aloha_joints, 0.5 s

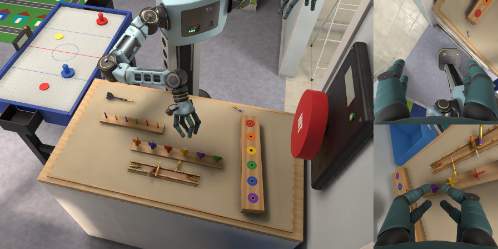R joints 58 61 -55 114 -133 78 18, 575 -279 150, 63 -7 -77, -69 -50 -52, 17, tips 19 -17 131, 19 17 131, -19 16 131, -19 -16 131. L joints 165 41 -135 84 138 -110 120, 400 281 439, 0 0 -100, 0 -100 0, 112, tips 19 66 131, 19 -66 131, -19 -66 131, -19 66 131. Torso joints 642. Base. Camera 1182 -574 1142, -53 25 -81, 43 90 0
[2.886, 0.721, -2.359, 1.474, 2.406, -1.915, 2.086, 1.00, 0.019, 0.066, 0.131, 0.019, -0.066, 0.131, -0.019, -0.066, 0.131, -0.019, 0.066, 0.131, 1.014, 1.060, -0.955, 1.984, -2.315, 1.354, 0.318, 0.15, 0.019, -0.017, 0.131, 0.019, 0.017, 0.131, -0.019, 0.016, 0.131, -0.019, -0.016, 0.131, 0.642, 0.000, 0.000, 0.000]

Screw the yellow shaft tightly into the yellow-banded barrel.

[2.888, 0.722, -2.358, 1.474, 2.407, -1.917, 2.087, 1.00, 0.019, 0.066, 0.131, 0.019, -0.066, 0.131, -0.019, -0.066, 0.131, -0.019, 0.066, 0.131, 1.136, 0.809, -1.208, 1.494, -2.554, 1.459, -0.099, 0.15, 0.019, -0.016, 0.131, 0.019, 0.016, 0.131, -0.019, 0.016, 0.131, -0.019, -0.016, 0.131, 0.642, 0.000, 0.000, 0.000]
